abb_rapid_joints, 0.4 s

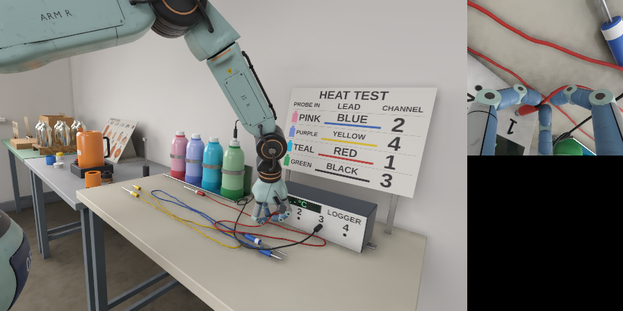R joints 13 53 83 34 26 -163, 610 -90 25, 28 16 -95, -51 86 0, 12, tips 0 -15 133, 12 8 134, -11 7 133. Torso joints 282. Base. Camera 97 -516 345, 63 75 -20, 77 -64 6
MoveAbsJ [12.8,53.1,83.4,33.9,26.1,-162.6], vmax, fine, tool0;
g_MoveTo 12.1;
Set_thumb [0.0,-14.5,132.6];
Set_index [12.2,7.9,133.5];
Set_middle [-11.2,6.6,132.7];
Set_torso [282.1];
Set_base [0.0,0.0,0.0];

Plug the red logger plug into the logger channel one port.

MoveAbsJ [12.5,54.0,81.5,32.5,27.0,-160.9], vmax, fine, tool0;
g_MoveTo 0.0;
Set_thumb [0.0,-4.4,126.1];
Set_index [-1.5,-1.3,123.0];
Set_middle [1.9,-1.3,122.9];
Set_base [0.2,0.2,0.0];
